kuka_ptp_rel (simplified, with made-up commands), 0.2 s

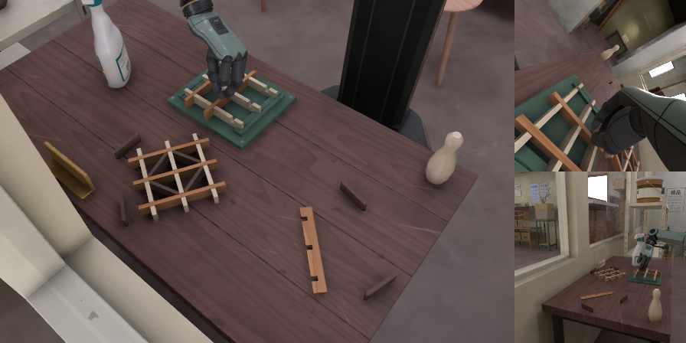R joints 38 19 75 44 -99 -124, 553 -183 66, 35 2 -94, 9 99 5, 5, tips 20 43 148, 31 67 150, 8 68 150, -13 48 80. Torso joints 719. Base. Camera 1151 296 777, -50 -33 -80, -52 85 -2

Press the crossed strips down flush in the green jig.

PTP_REL {A1 -1.34, A2 2.70, A3 -3.02, A4 -3.14, A5 -3.13, A6 5.39}
GRIP(0.0)
SET_thumb({thumb_x -0.9, thumb_y 2.2, thumb_z 0.0})
SET_index({index_x 0.1, index_y -4.2, index_z 0.1})
SET_middle({middle_x 0.0, middle_y -3.5, middle_z 0.0})
